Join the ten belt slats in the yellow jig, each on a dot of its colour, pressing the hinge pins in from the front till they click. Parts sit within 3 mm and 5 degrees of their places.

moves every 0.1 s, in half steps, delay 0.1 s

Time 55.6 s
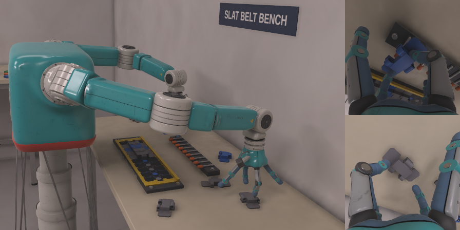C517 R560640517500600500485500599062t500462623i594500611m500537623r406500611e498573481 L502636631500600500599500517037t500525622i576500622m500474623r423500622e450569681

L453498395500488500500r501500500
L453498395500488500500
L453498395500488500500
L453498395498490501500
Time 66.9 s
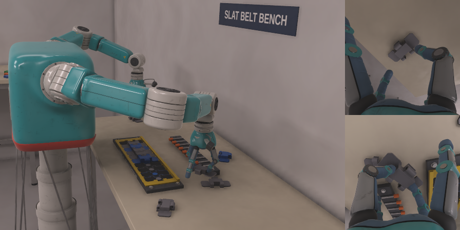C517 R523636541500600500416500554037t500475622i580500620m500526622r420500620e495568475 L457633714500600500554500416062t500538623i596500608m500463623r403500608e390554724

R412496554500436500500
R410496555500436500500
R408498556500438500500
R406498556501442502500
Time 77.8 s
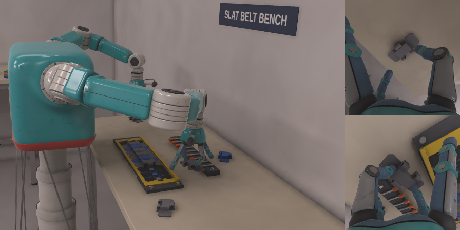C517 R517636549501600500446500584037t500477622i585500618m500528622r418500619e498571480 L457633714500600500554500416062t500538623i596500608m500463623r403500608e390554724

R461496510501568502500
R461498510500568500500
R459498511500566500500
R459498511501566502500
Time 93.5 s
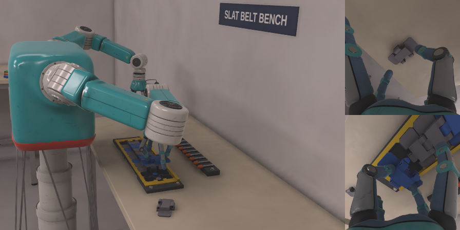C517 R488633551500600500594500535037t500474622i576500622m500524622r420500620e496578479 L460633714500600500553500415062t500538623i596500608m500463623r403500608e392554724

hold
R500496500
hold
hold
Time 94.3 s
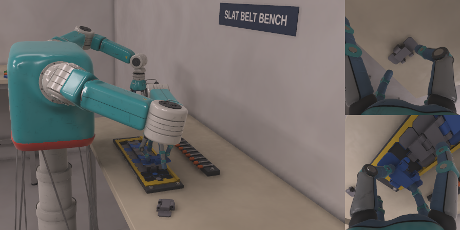C517 R489633551500600500594500535037t500474622i576500622m500524622r420500620e496578479 L460633714500600500553500415062t500538623i596500608m500463623r403500608e392554724

R505538494
R493530490
R486512490
R487502493
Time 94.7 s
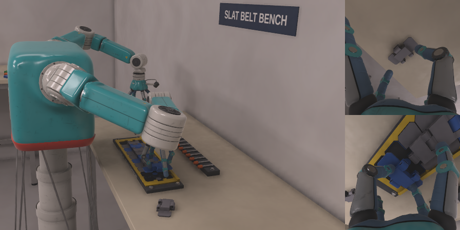C517 R489639550500600500594500535037t500474622i576500622m500524622r420500620e495582479 L460633713500600500553500415062t500538623i596500608m500463623r403500608e392554724

hold
hold
hold
Ri512500493r494500496
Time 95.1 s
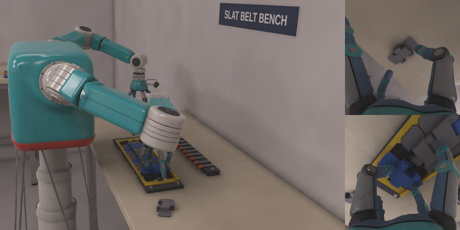C517 R488640549500600500594500535037t500474622i576500622m500524622r420500620e494582478 L460633714500600500553500415062t500538623i596500608m500463623r403500608e392554724

Ri515500491
Ri514500491r494500496
Ri512500491r494500496
Ri510500492r494500496
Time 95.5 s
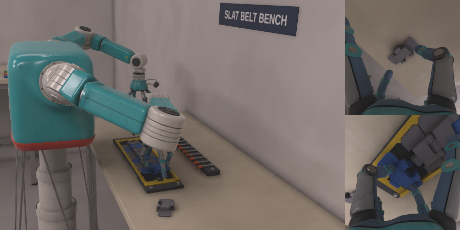C517 R488640549500600500594500535037t500474622i590500614m500524622r417500619e494582478 L460633714500600500553500415062t500538623i596500608m500463623r403500608e392554724

Rr494500496
Rr494500496
Ri501500498r495500496
hold
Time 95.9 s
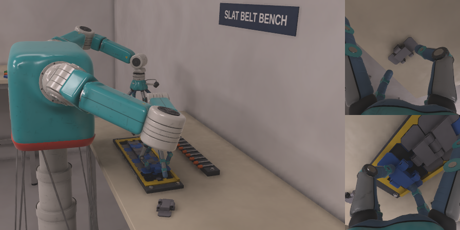C517 R488640549500600500594500535037t500474622i598500607m500524622r411500615e494582478 L460633714500600500553500415062t500538623i596500608m500463623r403500608e392554724

hold
hold
hold
R497498499
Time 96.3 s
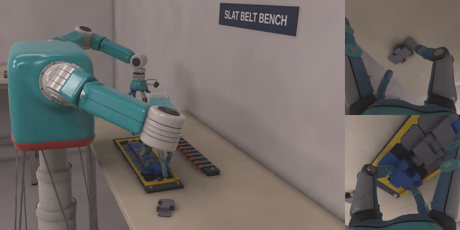C517 R488640549500600500594500535037t500474622i595500609m500524622r410500614e494582478 L460633714500600500553500415062t500538623i596500608m500463623r403500608e392554724

hold
hold
hold
R499508503
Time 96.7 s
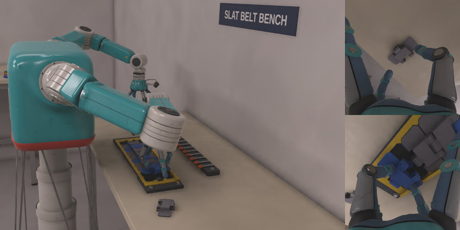C517 R488640549500600500594500535037t500474622i595500610m500524622r410500614e494582478 L460633714500600500553500415062t500538623i596500608m500463623r403500608e392554724

R499516504501498497500
R498518507
R498512507
R498506507
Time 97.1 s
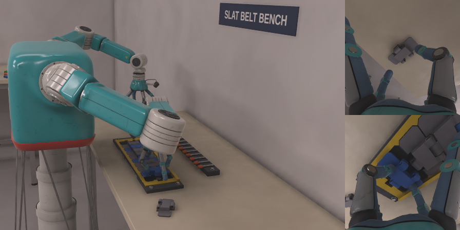C517 R488644551501600500593499536037t500474622i595500610m500524622r409500613e494585479 L460633713500600500553500415062t500538623i596500608m500463623r403500608e392554724

R499500504
hold
R501496502
R501496504
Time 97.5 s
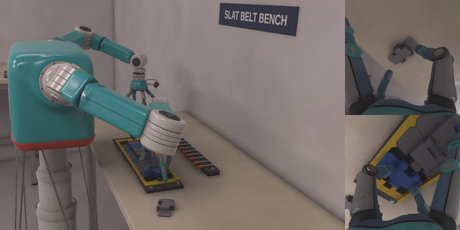C517 R488644551501600500593499535037t500474622i595500610m500524622r409500613e494585479 L460633713500600500553500415062t500538623i596500608m500463623r403500608e392554724

R499498504
R496500508
R495500510
R495502510
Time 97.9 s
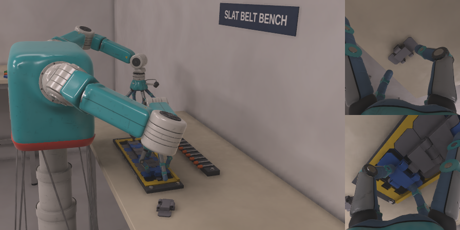C517 R488644553501600500593499536037t500474622i595500610m500524622r409500613e495586481 L460633713500600500553500415062t500538623i596500608m500463623r403500608e392554724

R495504506
R497502505
R495500506
R497502503
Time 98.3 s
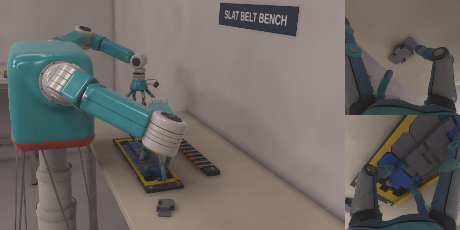C517 R487645554501600500593499535037t500474622i595500610m500524622r409500613e495587482 L460633713500600500553500415062t500538623i596500608m500463623r403500608e392554724

R498502501
R500502500
R501500497
hold
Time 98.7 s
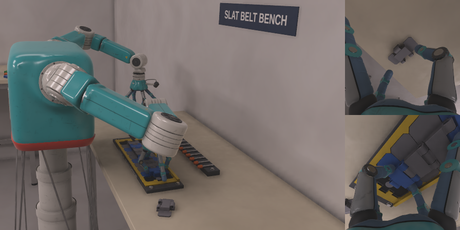C517 R487646554501600500593499535037t500474622i595500610m500524622r409500613e495587483 L460633713500600500553500415062t500538623i596500608m500463623r403500608e392554724

hold
hold
R499498498500500500500t500514495i503500497m500479491r497500498 L496506501
Rt500499500i501500500m500499500r499500500 L492518502
Rt500498500m500501500 L486532502500498500500
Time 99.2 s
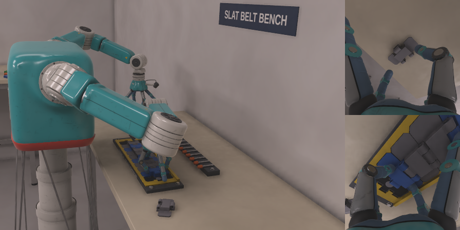C517 R487645554501600500593499536038t500473622i595500610m500525623r408500612e495587482 L459634714500600500553500415062t500538623i596500608m500463623r403500608e392554724

R500496500t500498500m500502500r501500501 L484542503
Rt500497500i499500501m500503500 L484538503500498500500
Rt500492500m500510500r498500499 L490524503
R497494499t500491500i501500500m500510500r496500497 L494510502
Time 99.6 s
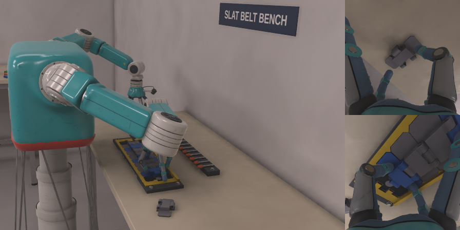C517 R488645554501600500593499536045t500469622i595500609m500528623r409500613e495587482 L456642714500600500554500416062t500538623i596500608m500463623r403500608e392557725

R497492499t500495500m500508500r496500496
R497490499i501500499
R499490498t500500501m500502500r497500497
R500484500i502500498
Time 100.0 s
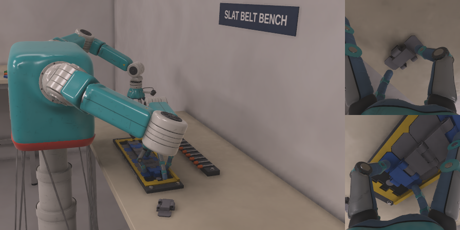C517 R487644554501600500593499536061t500462622i595500610m500537623r406500610e495586482 L456643715500600500554500416062t500538623i596500608m500463623r403500608e391558725

R503474497500498500500
R511466482500490500500r499500499
R518462463500480500500
R527472437500466500500
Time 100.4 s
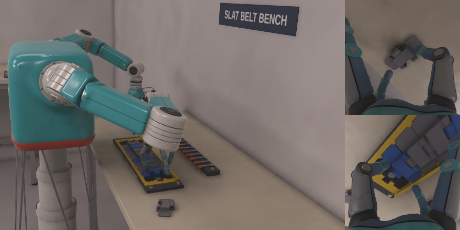C517 R489639551500600500592499540062t500462623i595500610m500537623r404500609e495583481 L456643715500600500554500416062t500538623i596500608m500463623r403500608e391558725

R533484417500452500500
R532492406498442501500
R525496404500438500500
R517498405500436500500
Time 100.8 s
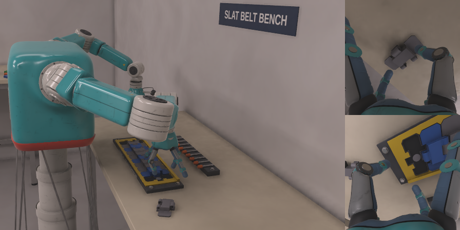C517 R496636534500600500571500570062t500462623i595500610m500537623r404500608e487572465 L456643714500600500554500416062t500538623i596500608m500463623r403500608e391558725

R510498405499436498500
R504500405499438498500
R498506406498442501500
R495518422498454501500
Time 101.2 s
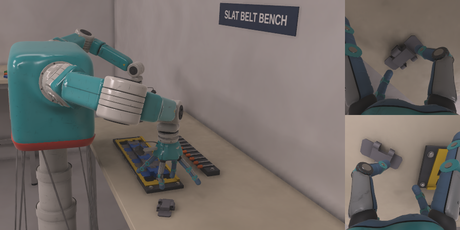C517 R497636513500600500533500594062t500462623i595500610m500537623r404500608e472558452 L456643715500600500554500416062t500538623i596500608m500463623r403500608e391558725

R497526442500468500500
R500528466500480500500
R500524485499490498500
R499514496499496498500
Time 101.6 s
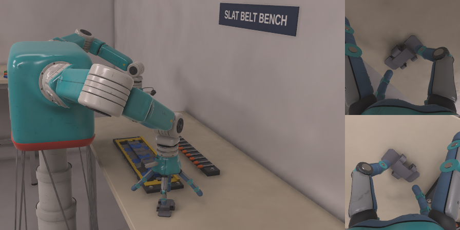C517 R497642502500600500512500599062t500462623i595500610m500537623r404500608e465553448 L456643714500600500554500416062t500538623i596500608m500463623r403500608e391558725

hold
hold
hold
R501510502t500505500m500495500
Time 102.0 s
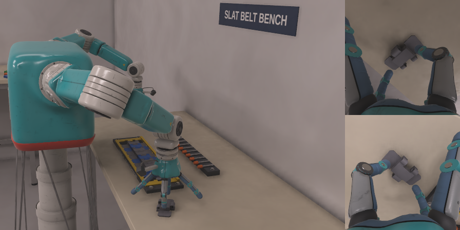C517 R497643502500600500511500599062t500462623i595500610m500537623r404500608e465554448 L456643715500600500554500416062t500538623i596500608m500463623r403500608e391558725

R501522502
R500522500t500506500m500495500
R498516501t500506500m500495500
R498506501500498500500t500506500m500495500
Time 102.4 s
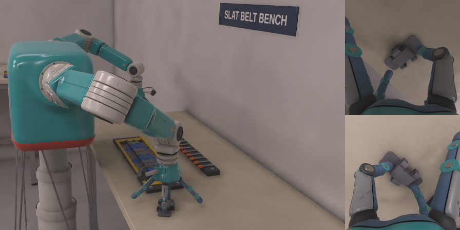C517 R497647503500600500511500599051t500468623i595500610m500533623r404500608e466556449 L456643714500600500554500416062t500538623i596500608m500463623r403500608e391558725

Rt500506500m500495500
R500498500500500500500t500506500m500495500
Rt500504500m500495500
Rt500510496i501500499m500485495r501500501
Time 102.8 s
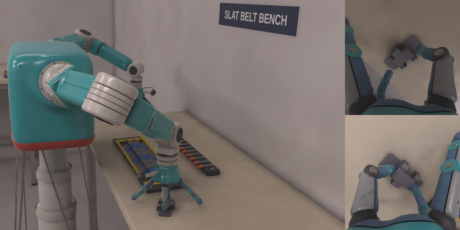C517 R497648503500600500511500599041t500474624i595500610m500529623r404500608e467557449 L456643715500600500554500416062t500538623i596500608m500463623r403500608e391558725

Rt500520490i498500501m500471486r503500503
R499498498t500528483i496500504m500462475r505500504
R499496498t500526484i495500504r505500504
R498486501t500527484i495500503m500461475r505500504
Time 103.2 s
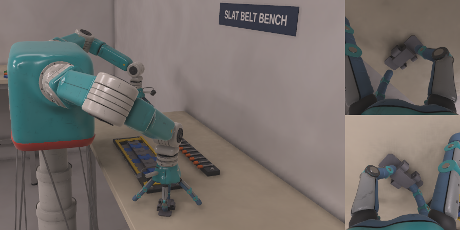C517 R497648503500600500511500599037t500476623i591500613m500527623r407500611e467557449 L456643715500600500554500416062t500538623i596500608m500463623r403500608e391558725

R499474503500502500500t500526485i496500503r505500504
R497458511500510500500i495500503r506500504
R496450526500520500500i494500503m500462476r506500504
R500454546500534500500i496500502r506500504
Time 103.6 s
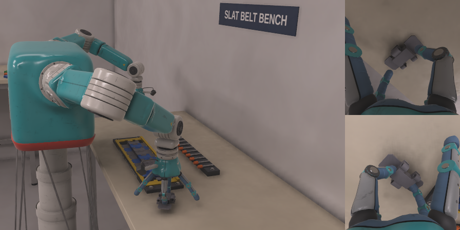C517 R497642504500600500516500599037t500477622i585500617m500527623r413500616e466555449 L456643714500600500554500416062t500538623i596500608m500463623r403500608e391558725

R504466560500546500500i496500502m500461475r506500503
R502478568501556502500i495500503r506500503e549532529
R500486573501560502500r506500503
R497492572500562500500
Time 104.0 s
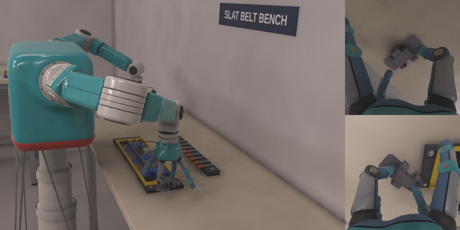C517 R497636518499600500549500587037t500477622i579500620m500527623r420500620e473558452 L456643714500600500554500416062t500538623i596500608m500463623r403500608e391558725

R493498571500562500500
R488500571502562499500
R485500567502558499500
R482506556500546500500
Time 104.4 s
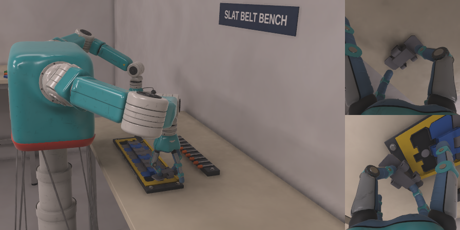C517 R496636533500600500582500557037t500477622i577500622m500527623r423500621e484568462 L456643715500600500554500416062t500538623i596500608m500463623r403500608e391558725

R479512540500534500500
R479514521502522499500
R481512506502514499500
R487508500
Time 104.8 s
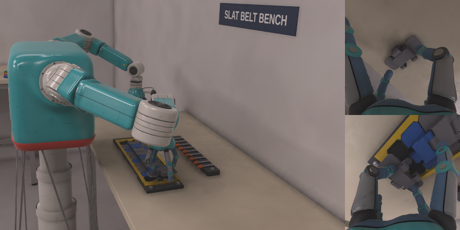C517 R492639541500600500593500537037t500477622i577500622m500527623r423500621e489576469 L456643715500600500554500416062t500538623i596500608m500463623r403500608e391558725

R493502498500502500500
R497498499
hold
Ri507500496r494500496
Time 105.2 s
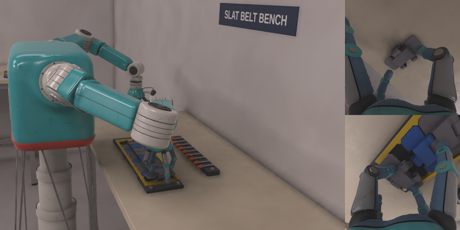C517 R491640540500600500594500535037t500477622i577500622m500527623r423500621e489577469 L456643715500600500554500416062t500538623i596500608m500463623r403500608e391558725

Ri511500493r486500491
Ri513500492r485500491
Ri512500491r486500490
Ri510500492r489500491
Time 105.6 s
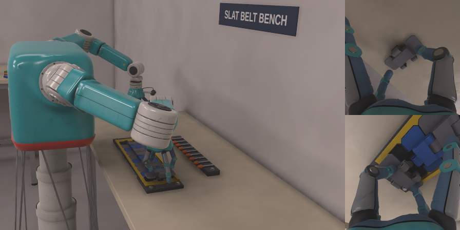C517 R491640540500600500594500535037t500477622i589500615m500527623r410500614e489577469 L456643715500600500554500416062t500538623i596500608m500463623r403500608e391558725

hold
Ri505500495
Ri505500495
hold
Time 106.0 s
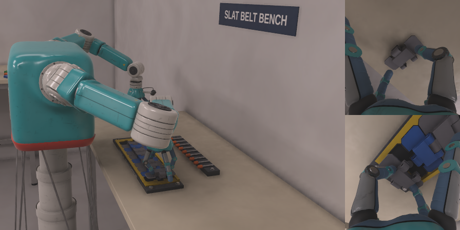C517 R491640540500600500594500535037t500477622i593500611m500527623r402500607e489577469 L456643715500600500554500416062t500538623i596500608m500463623r403500608e391558725

hold
R496506501
R495516504
R495518506
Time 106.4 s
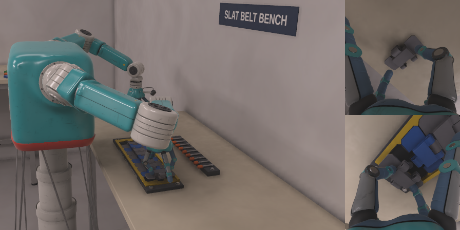C517 R491641541500600500594500535037t500477622i594500611m500527623r402500607e489577469 L456643715500600500554500416062t500538623i596500608m500463623r403500608e391558725

R498512507499500498500
R498506507
R499502504
R501498502
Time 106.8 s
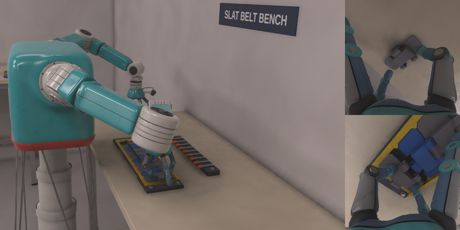C517 R491644542501600500594499535037t500477622i594500611m500527623r402500607e490580470 L456643715500600500554500416062t500538623i596500608m500463623r403500608e391558725

R501498502
R501498504
R499498504
R496498508
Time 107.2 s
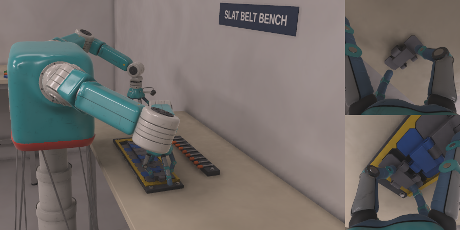C517 R491644543501600500594499535037t500477622i594500611m500527623r402500607e490581471 L456643715500600500554500416062t500538623i596500608m500463623r403500608e391558725

R495500512
R495502510
R497502505
R497502505
